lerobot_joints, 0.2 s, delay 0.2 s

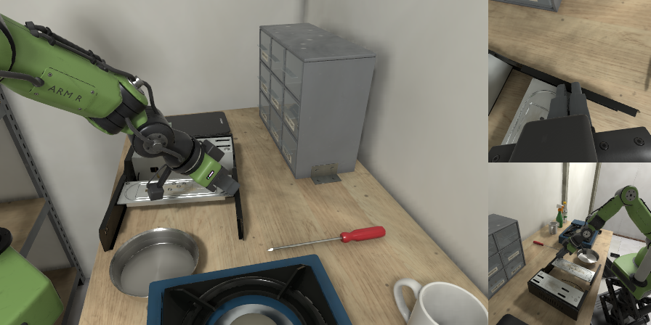R joints -47 42 32 106 17 -5 -11, 230 509 938, 22 61 -76, 94 -33 0, 7. Torso joints 192. Camera 563 84 1335, -48 69 -54, 83 56 -2
{"j1.pos": -46.9, "j2.pos": 42.1, "j3.pos": 32.4, "j4.pos": 105.8, "j5.pos": 17.0, "j6.pos": -5.3, "j7.pos": -11.2, "grip.pos": 8, "t1.pos": 192.1}

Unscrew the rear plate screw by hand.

{"j1.pos": -46.8, "j2.pos": 42.0, "j3.pos": 32.4, "j4.pos": 105.7, "j5.pos": 17.0, "j6.pos": -5.1, "j7.pos": -11.3, "grip.pos": 24, "t1.pos": 192.1}
